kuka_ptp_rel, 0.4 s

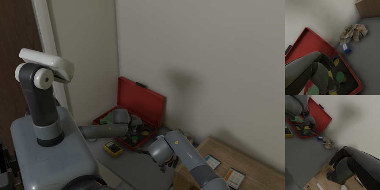R joints 70 49 -76 115 -133 60 -122, 450 38 995, 1 0 -100, 84 55 0, 20, tips 17 28 124, 25 66 125, 6 65 125, -14 65 121. L joints -9 40 -16 110 0 -65 45, 494 392 876, -2 19 -98, -95 -31 -4, 45, tips 16 -16 124, 26 -77 125, 6 -78 125, -15 -77 121. Torso joints 753. Base. Camera 5 -552 1855, 41 71 -57, 87 -50 0

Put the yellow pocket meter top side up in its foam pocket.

R: PTP_REL {A1 0.06, A2 -0.03, A3 0.04, A4 0.21, A5 -0.09, A6 0.22, A7 0.18}
R: GRIP(20.5)
L: PTP_REL {A1 -10.10, A2 2.78, A3 5.98, A4 8.62, A5 7.01, A6 4.80, A7 -1.23}
L: GRIP(76.6)
L: SET_thumb({thumb_x 0.7, thumb_y 17.5, thumb_z 0.0})
L: SET_index({index_x 0.8, index_y -17.7, index_z 0.1})
L: SET_middle({middle_x 0.0, middle_y -18.3, middle_z 0.0})
L: SET_ring({ring_x -0.9, ring_y -17.5, ring_z 0.0})
